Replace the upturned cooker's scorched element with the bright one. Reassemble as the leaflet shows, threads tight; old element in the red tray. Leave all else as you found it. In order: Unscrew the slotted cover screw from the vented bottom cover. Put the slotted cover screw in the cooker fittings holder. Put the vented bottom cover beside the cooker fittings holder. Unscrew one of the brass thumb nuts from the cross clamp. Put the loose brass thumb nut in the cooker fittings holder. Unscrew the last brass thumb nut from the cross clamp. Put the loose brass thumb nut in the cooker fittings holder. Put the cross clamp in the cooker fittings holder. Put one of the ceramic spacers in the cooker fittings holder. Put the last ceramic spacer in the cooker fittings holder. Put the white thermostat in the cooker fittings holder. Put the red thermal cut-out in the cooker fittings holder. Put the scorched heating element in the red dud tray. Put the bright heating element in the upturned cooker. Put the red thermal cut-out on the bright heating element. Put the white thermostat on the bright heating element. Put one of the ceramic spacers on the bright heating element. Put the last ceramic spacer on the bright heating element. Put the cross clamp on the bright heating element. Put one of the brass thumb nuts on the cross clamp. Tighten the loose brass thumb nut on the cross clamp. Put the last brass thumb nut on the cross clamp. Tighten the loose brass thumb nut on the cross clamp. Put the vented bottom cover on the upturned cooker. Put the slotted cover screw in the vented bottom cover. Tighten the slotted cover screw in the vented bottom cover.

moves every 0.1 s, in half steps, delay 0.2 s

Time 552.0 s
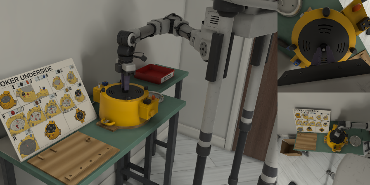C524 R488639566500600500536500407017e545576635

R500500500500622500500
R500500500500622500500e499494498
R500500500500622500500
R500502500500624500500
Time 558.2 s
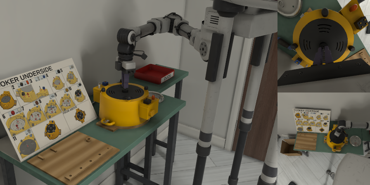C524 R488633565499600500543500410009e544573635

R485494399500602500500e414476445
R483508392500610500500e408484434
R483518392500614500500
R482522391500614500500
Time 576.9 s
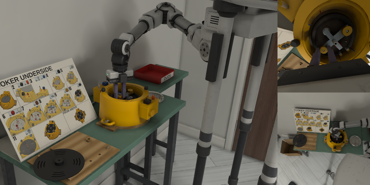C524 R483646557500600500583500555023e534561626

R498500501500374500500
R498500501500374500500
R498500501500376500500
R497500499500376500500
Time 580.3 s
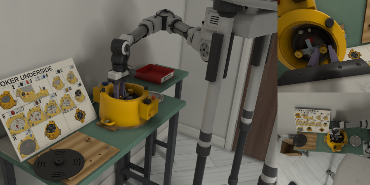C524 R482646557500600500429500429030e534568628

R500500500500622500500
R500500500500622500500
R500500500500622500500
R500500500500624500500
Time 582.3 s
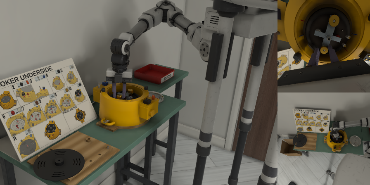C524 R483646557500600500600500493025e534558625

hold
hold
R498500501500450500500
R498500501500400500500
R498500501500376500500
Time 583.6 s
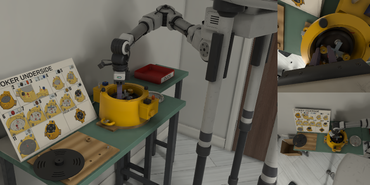C524 R483646557500600501476499597023e534564627

R498500501499376498500
R498500501499376498500
R498500501500374500500
R498500501500374500500
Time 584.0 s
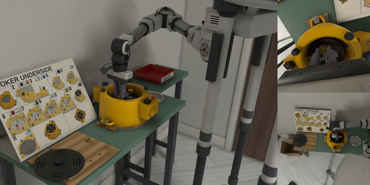C524 R483646557500600500409500542023e534567628

R498500501499376498500
R498500501499376498500
R498500501500376500500
R498500501500376500500
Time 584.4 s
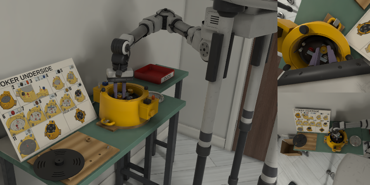C524 R483646557500600500410500455023e534569629

R498500501500376500500
R498500501500376500500
R498500501500376500500
R498500501500376500500
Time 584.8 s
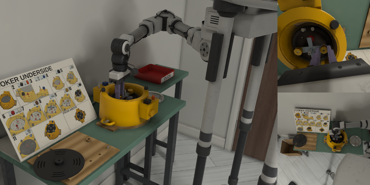C524 R483645557500600500478500402023e534571629

R498500501500384500510
R498500501500426500508
R498500501500470500500
hold
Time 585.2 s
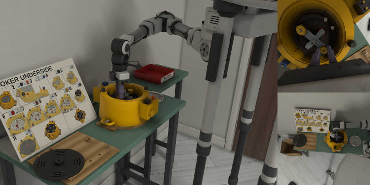C524 R483645557500600500548500413023e534572629

hold
hold
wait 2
R500500500500550500500
R500500500500600500500
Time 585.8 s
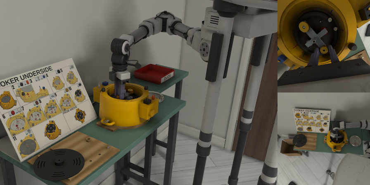C524 R482645557500600500553500415031e534572629

R500500500500622500500
R499500498500622500500
R499500498500622500500
R500500500500624500500
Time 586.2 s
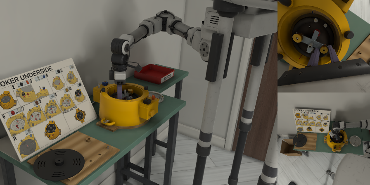C524 R482645557500600500489500401031e534570629

R500500500500624500500e500498500
R500500500500624500500
R500500500500622500500
R500500500500622500500
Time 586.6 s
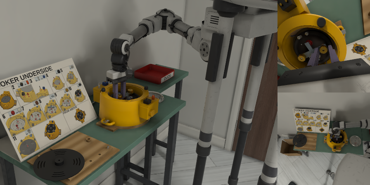C524 R482645557500600500416500446031e534569629

R500500500500624500500
R500500500500624500500
R500500500500622500500e502494499
R500500500500622500500
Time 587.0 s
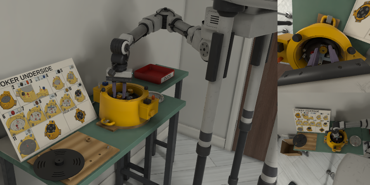C524 R482646557500600500405500532031e534566628

R500500500500624500500
R500500500502624499500
R500500500502624499500e499488498
R500500500500624500500
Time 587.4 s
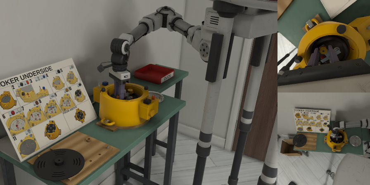C524 R482646557500600500465500594031e534564627

R501500502500622500500
R500500500500622500500
R500500500500624500500e500488496
R500500500500624500500
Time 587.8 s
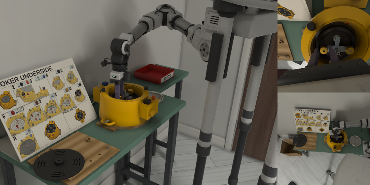C524 R482646557500600500551500586031e534561627

R500500500500622500500
R500500500502614499469e497488495
R500500500502574499500
R500500500500530500500
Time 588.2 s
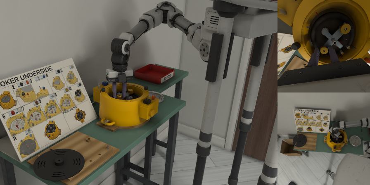C524 R482646557500600500599500515031e534559626

hold
hold
hold
hold
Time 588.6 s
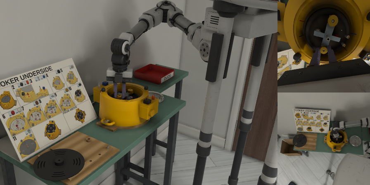C524 R483646557500600500600500492023e534559626

hold
R497500499500450500500
R497500499500400500500
R498500501500376500500
R498500501500376500500
R498500501498376501500
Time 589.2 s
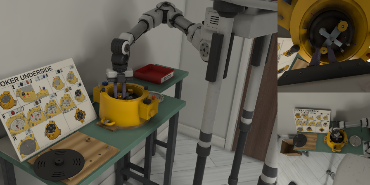C524 R483646557500600500589500546023e534561626

R497500499498374501500
R497500499500374500500
R497500499500376500500
R498500501498376501500
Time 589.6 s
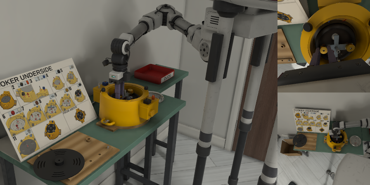C524 R483646557500600500520500598023e534564627

R498500501498374501500
R498500501500374500500
R498500501500376500500
R498500501500376500500
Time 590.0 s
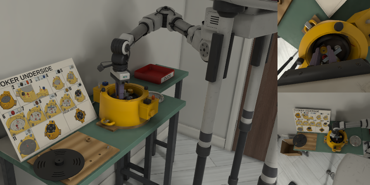C524 R483645557500600500436500577023e534566628

R498500501500376500500
R498500501499376498500
R498500501499374498500
R498500501500374500500
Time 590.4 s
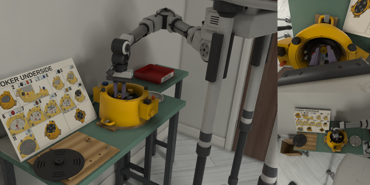C524 R483645557500600500400500500023e534568628

R498500501500376500500
R498500501500376500500
R498500501500376500500
R498500501500376500500
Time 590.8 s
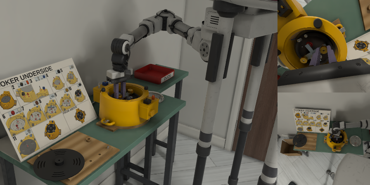C524 R483645557500600500429500429023e534570629

R498500501500376500500
R498500501500376500500
R498500501500384500510
R498500501500426500508
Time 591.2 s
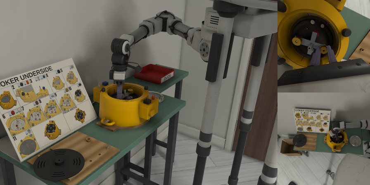C524 R483645557500600500522500402023e534572629

R498500501500470500500
hold
hold
hold
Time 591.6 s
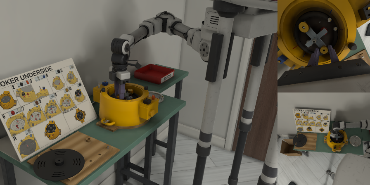C524 R482645557500600500553500415031e534572629

R500500500500550500500
R500500500500600500500
R500500500500622500500
R500500500500622500500
R499500498500622500500
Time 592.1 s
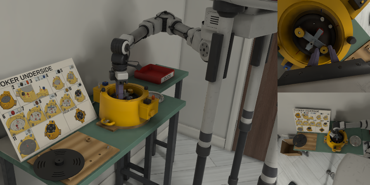C524 R482645557500600500510500401031e534571629

R499500498500624500500
R500500500500624500500
R500500500500622500500e500498500
R500500500500622500500
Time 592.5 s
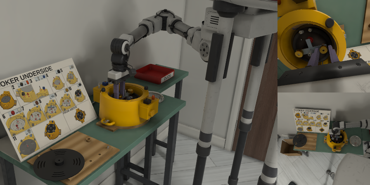C524 R482645557500600500429500430031e534569628

R500500500500624500500
R500500500500624500500
R500500500500622500500
R500500500500622500500
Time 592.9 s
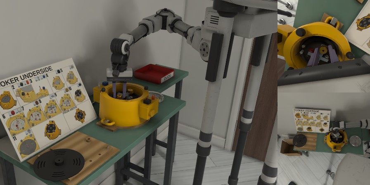C524 R482645557500600500401500511031e534567628

R500500500500624500500e502492499
R500500500500624500500
R500500500500622500500
R500498500500622500500e497492495
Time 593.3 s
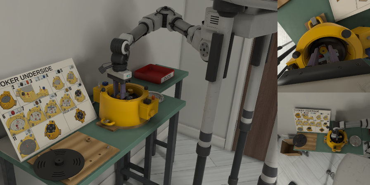C524 R482646557500600500446500584031e534565628

R500500500502624499500
R500500500502624499500
R500500500500622500500
R500500500500622500500
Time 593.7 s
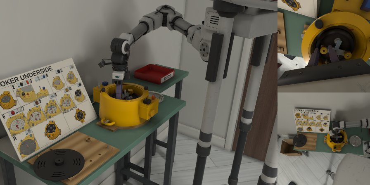C524 R482645557500600500531500595031e534563627

R501500502500624500500
R500500500500624500500e500488496
R500500500500614500469
R500500500500574500500
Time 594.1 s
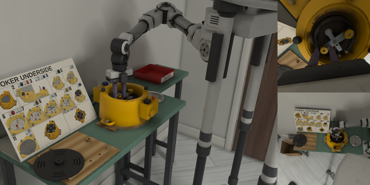C524 R482645557500600500589500546031e534560626

hold
hold
R498500501500500500500
hold
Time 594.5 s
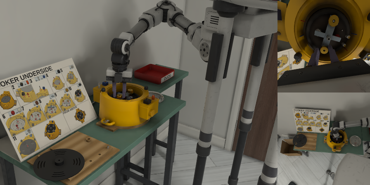C524 R483645557500600500600500492023e534558626

hold
hold
R497500499500450500500
R497500499500400500500
R497500499500378500500
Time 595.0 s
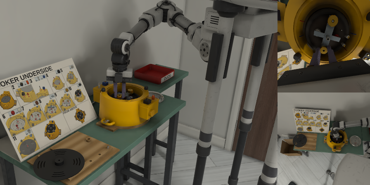C524 R483645557500600500600500492023e534558626

R498500501500376500500
R498500501498374501500
R498500501498374501500
R497500499500376500500
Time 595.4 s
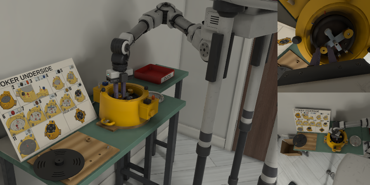C524 R483645557500600500569500572023e534562627

R497500499500376500500
R498500501498376501500
R498500501498376501500
R498500501500376500500
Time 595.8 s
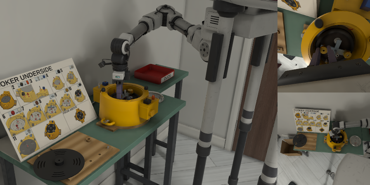C524 R483645557500600500487500599023e534565628

R498500501498376501500
R498500501498376501500
R498500501500376500500
R498500501500376500500
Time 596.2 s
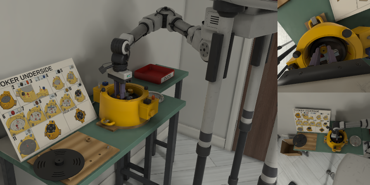C524 R483645557500600500415500552023e534567628

R498500501500376500500
R498500501500376500500
R498500501500376500500
R498500501500376500500
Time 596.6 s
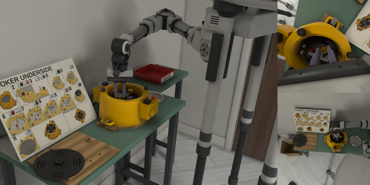C524 R483645557500600500406500466023e534569629

R498500501500376500500
R498500501500376500500
R498500501500376500500
R498500501500376500500
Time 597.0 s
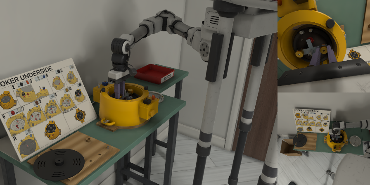C524 R483645557500600500467500406023e534571629

R498500501500384500510
R498500501500426500508
R498500501500470500500
hold
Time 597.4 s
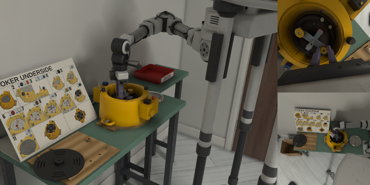C524 R483645557500600500541500409023e535572629

hold
hold
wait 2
R500500500500550500500
R500500500500600500500
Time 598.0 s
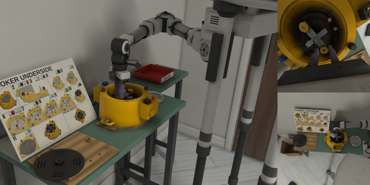C524 R482645557500600500553500415031e534572629

R500500500500622500500
R500500500500622500500
R499500498500622500500
R499500498500622500500
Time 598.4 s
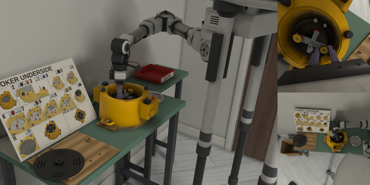C524 R482645557500600500488500401031e534570629

R500500500500624500500
R500500500500624500500e500498500
R500500500500622500500
R500500500500622500500
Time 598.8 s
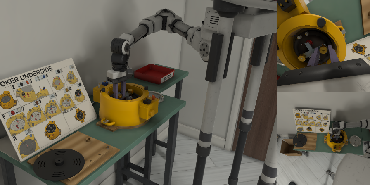C524 R482645557500600500415500447031e534569629

R500500500500624500500
R500500500500624500500
R500500500500622500500
R500500500500622500500e503492501
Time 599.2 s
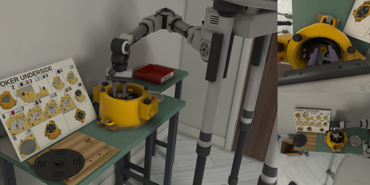C524 R482645557500600500405500533031e534567628

R500500500500624500500
R500500500500624500500
R500500500500622500500
R500500500500622500500e498494497
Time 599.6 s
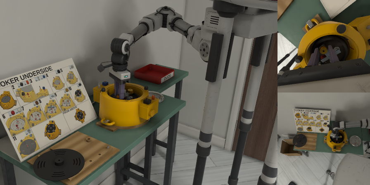C524 R482645557500600500466500594031e534564628

R500500500500624500500
R500500500500624500500
R500500500500622500500
R500500500500622500500
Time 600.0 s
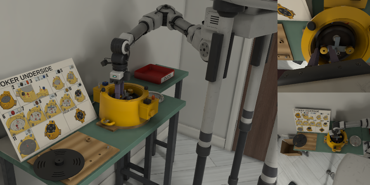C524 R482645557500600500542500591031e534563627

R500500500500624500500
R500498500500616500469
R500500500499574498500
R500500500
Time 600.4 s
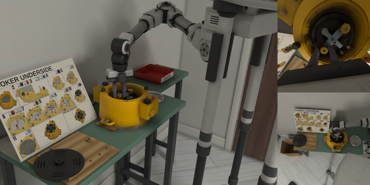C524 R482645557499600500599501514031e534558626

R500500500500504500500
hold
hold
hold
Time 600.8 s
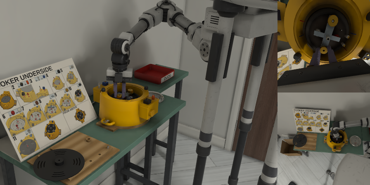C524 R483645557500600500600500492023e534558625

hold
R498500501500450500500
R498500501500400500500
R498500501501378502500
R498500501500376500500
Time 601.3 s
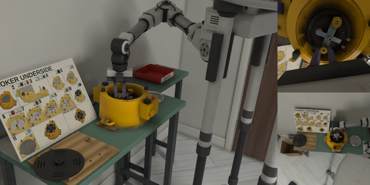C524 R483645557501600500597499526023e534559626

R498500501500376500500
R497500499498376501500
R498500501498378501500
R498500501498378501500
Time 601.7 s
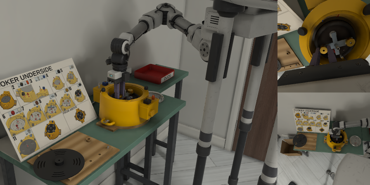C524 R483645557501600500540500591023e534562627

R498500501498376501500
R497500499498376501500
R497500499498378501500
R497500499498378501500
